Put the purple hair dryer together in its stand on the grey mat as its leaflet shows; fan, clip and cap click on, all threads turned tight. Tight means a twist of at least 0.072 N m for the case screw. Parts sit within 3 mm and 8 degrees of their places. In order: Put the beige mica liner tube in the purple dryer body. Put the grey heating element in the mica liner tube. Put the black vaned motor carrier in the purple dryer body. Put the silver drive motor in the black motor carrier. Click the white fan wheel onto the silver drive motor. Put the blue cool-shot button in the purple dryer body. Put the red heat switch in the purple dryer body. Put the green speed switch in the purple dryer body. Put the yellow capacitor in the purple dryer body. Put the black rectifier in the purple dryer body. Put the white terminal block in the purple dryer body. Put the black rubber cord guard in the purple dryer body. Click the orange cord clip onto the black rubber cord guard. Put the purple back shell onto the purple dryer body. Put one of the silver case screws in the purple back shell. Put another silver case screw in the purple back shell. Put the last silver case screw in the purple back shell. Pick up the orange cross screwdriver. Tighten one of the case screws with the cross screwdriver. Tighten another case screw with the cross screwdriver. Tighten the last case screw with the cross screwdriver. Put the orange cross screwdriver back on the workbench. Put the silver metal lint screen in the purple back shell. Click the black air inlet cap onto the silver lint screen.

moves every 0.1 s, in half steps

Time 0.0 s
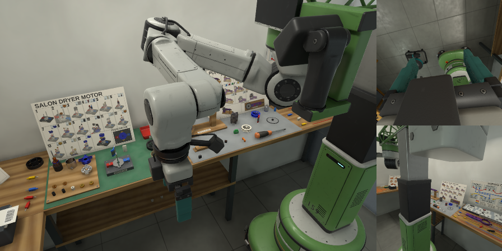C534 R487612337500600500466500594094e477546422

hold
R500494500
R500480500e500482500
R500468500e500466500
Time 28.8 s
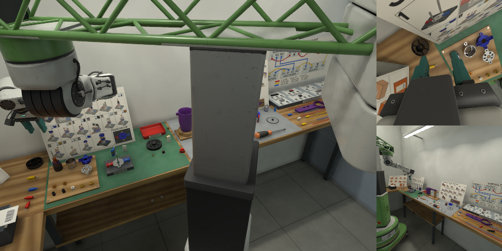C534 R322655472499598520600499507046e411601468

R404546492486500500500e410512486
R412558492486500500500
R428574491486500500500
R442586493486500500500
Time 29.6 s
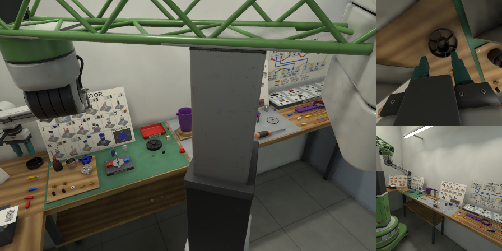C534 R300687469500600501600500507046e384611458

R502532502
hold
R502500500500500502500
hold
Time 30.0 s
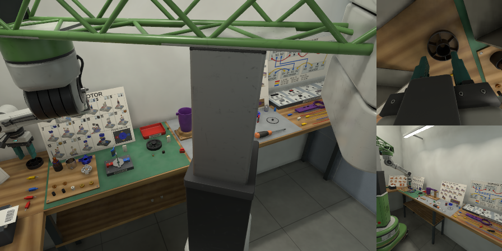C534 R301689469500600500600500507046e384613457

hold
R504496504500480500500
R510496508500460500500
R512498510500454500500e508484514
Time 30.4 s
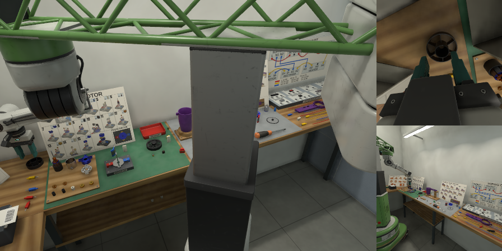C534 R302689470500600500597500525046e385612458

R512502508500460500500
R508500506500476500500
R504500502
hold
hold
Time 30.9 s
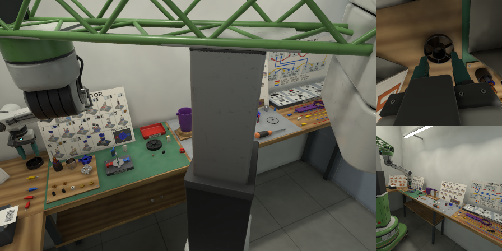C534 R303689471500600500592500539046e386610459

R500522500
R498542500
R500542498
R500528500
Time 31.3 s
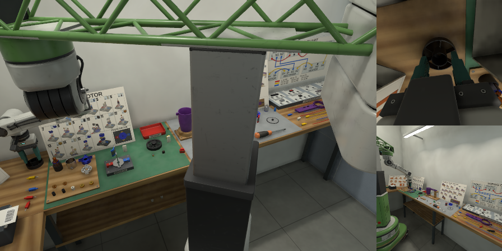C534 R303696471500600500592500539046e385613457

R500514500
R498504500500500500500
hold
R500498500500500500460
R502498500500500500460
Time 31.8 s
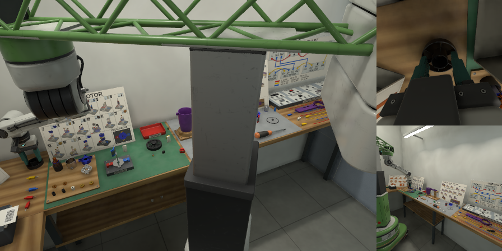C534 R303697471500600500592500539046e384614456

R502498500500500500460
R500500500
hold
R500500500500500500460
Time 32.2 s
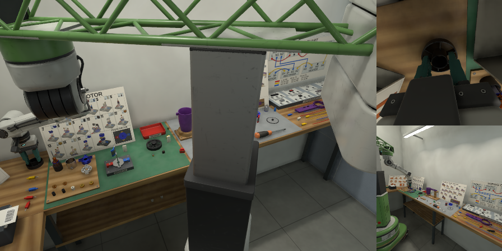C534 R303698471500600500592500539033e384614456

R500498500500500500467
hold
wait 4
R500474498500502500500
R500446494e512476520
